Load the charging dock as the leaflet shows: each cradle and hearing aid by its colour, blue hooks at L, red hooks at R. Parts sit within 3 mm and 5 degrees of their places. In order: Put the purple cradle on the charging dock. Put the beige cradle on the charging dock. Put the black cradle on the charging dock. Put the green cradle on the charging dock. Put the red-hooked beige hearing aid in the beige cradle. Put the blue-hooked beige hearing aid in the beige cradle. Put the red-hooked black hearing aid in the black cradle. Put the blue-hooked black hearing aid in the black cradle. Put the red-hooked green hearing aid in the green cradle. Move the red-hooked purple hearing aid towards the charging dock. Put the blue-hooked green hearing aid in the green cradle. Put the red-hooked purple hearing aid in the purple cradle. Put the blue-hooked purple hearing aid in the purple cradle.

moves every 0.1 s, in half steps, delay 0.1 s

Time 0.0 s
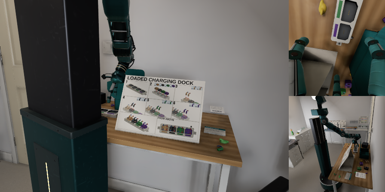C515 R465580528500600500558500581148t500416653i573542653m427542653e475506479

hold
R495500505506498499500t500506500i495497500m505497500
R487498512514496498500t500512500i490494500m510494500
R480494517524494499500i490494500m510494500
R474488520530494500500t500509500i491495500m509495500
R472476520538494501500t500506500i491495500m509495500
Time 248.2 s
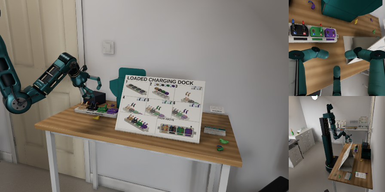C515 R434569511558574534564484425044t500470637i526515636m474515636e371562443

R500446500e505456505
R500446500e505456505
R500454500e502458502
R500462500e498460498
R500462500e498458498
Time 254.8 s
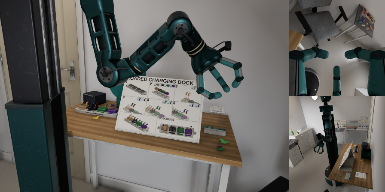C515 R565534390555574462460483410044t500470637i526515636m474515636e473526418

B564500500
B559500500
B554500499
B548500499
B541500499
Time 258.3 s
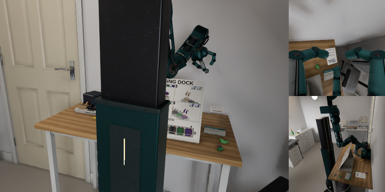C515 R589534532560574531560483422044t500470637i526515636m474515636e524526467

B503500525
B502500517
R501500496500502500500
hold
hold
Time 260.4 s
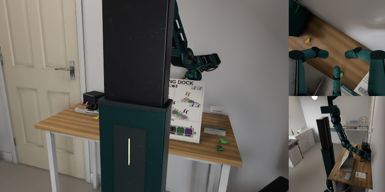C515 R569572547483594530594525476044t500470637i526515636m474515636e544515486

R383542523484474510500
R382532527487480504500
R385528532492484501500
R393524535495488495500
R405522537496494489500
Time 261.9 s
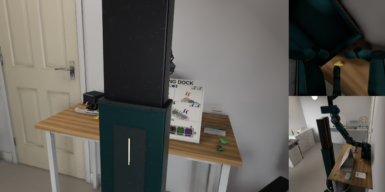C515 R514590564485599505599515497044t500470637i526515636m474515636e522516500

R500522498
R502530498
R504532499
R502526500
R502520500
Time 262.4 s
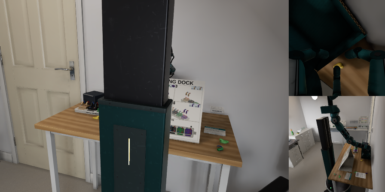C515 R514595564485599505599515497044t500470637i526515636m474515636e523514503

R502510500
R504504499
R509500495
R515500494
R519500493
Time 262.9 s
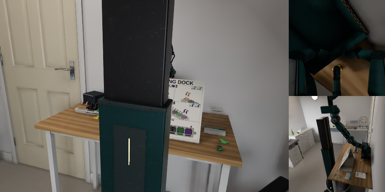C515 R515599563485599505599515497044t500470637i526515636m474515636e524513505

R522500491
R522500491
R522500491
R521500493
R517500495
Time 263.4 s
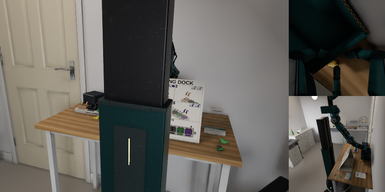C515 R520599561485599505599515497044t500470637i526515636m474515636e526513504

R512500498
R509500497
R502498500
R496494501
R496482501
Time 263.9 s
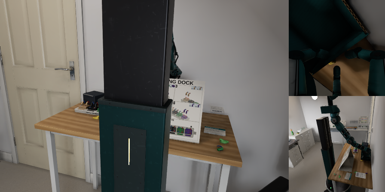C515 R523599560485599505599515497044t500470637i526515636m474515636e527513503

R496472499
R498464500
R498462500
R500474500
hold
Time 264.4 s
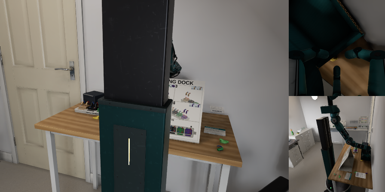C515 R523592561485599505599515497044t500470637i526515636m474515636e525516499

hold
hold
hold
R522498491503498509500t500504500i498499500m502499500
R548496481507496517500t500510500i493496500m507496500
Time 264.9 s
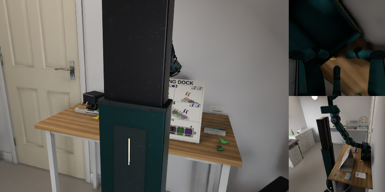C515 R523590561485599505599515497044t500470637i526515636m474515636e525516499

R571492475516496525500t500503500i497498500m503498500
R588490470524492524500t500502498i497498498m503498498
R600490470535480510500t500499500i499499500m501499500
R602494474544470493500t500503500i496498501m504498501
R586498480546458479500i497498501m503498501
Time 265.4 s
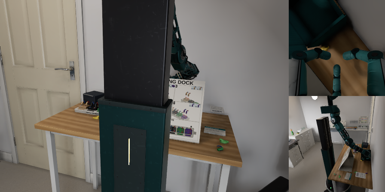C515 R539588555469593518595531506033t500475636i521512635m479512635e539513496

R567500485541450470500t500504500i496498500m504498500
R553500488534446467500t500504500i497498500m503498500
R546502489530444464500t500500499i499499499m501499499
R542500491526442464500t500501499i496498498m504498498
R538498488522440465500t500499500i499500500m501500500
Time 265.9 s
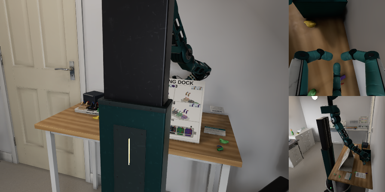C515 R560587550476588541582496557023t500480636i517510636m483510636e544512493

R536496488518438466500t500502500i497498499m503498499
R535496485516438466500t500504499i496498498m504498498
R533494485513436468500t500501500i500500501m500500501
R533494483511434471500t500501501
R533494481508432473500i503502502m497502502
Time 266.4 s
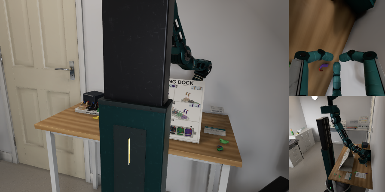C515 R569587546479587544540467586016t500482635i513508635m487508635e542514491

R534494479508432475500
R532494479506432479500
R532494479501432480500
R532494479499430480500
R530494479497430481500
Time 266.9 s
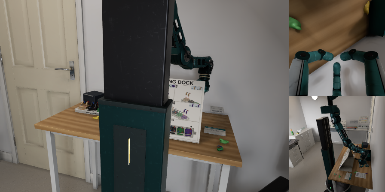C515 R578585540473590533468459586020t500482637i516509637m484509637e542514491

R530494479495430483500
R528494478493430481500
R526496480491434480500
R524498480489438482500
R521498481489446482500
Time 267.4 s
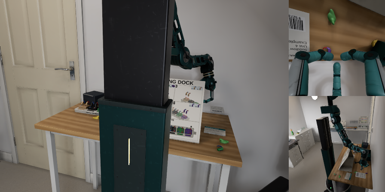C515 R586584534474596510418472550020t500482637i516509637m484509637e540515490

R517498484490456484500
R514498488494466487500
R512498490496474489500
R505500495497484493500
hold
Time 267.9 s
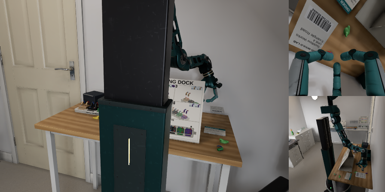C515 R591583529486599494402487516020t500482637i516509637m484509637e537518488

R500500500
hold
B501500500
B509500500
B522500500
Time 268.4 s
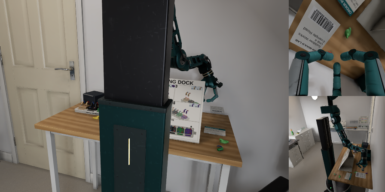C515 R591583529487599493402488514020t500482637i516509637m484509637e536518488

B531500501
B529500501
B516500501
hold
hold
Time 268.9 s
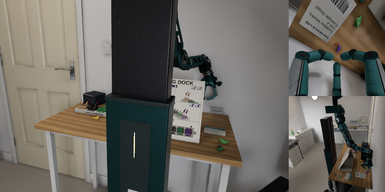C515 R596584543487599492402488514020t500482637i516509637m484509637e540518499

hold
hold
hold
hold
hold
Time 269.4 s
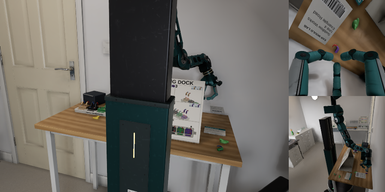C515 R595583540487599493402488514020t500482637i516509637m484509637e540518498

hold
hold
Rt500493504
hold
Rt500493504
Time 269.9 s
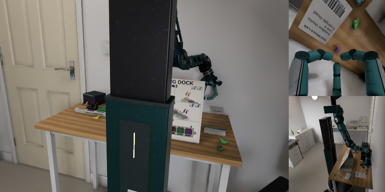C515 R595583540487599493402488514022t500479639i516509637m484509637e540518498

Rt500494503
Rt500495502
Rt500495501
Rt500496501
Rt500496500
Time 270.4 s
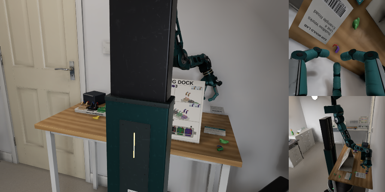C515 R595583540487599493402488514028t500470642i516509637m484509637e540518499

hold
hold
hold
hold
R485514504498492500500
